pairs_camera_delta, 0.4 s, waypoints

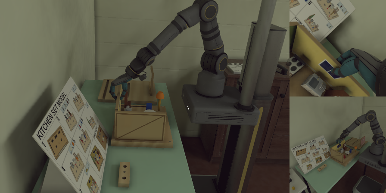R -114 5 1194, -7 91 41, -100 -5 -6, 8, tips 13 30 104, 18 50 105, 4 50 104. Base. Camera 621, 6 -91 -41

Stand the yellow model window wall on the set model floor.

position x=+0 y=+7 z=+5 rotation rx=-0.5 ry=+0.0 rz=-0.1 grip=-8 thumb thumb_x=+1 thumb_y=+10 thumb_z=-3 index index_x=+0 index_y=-6 index_z=-2 middle middle_x=+0 middle_y=-4 middle_z=-2 | base forward=+0 left=+0 turn_left=+0.0
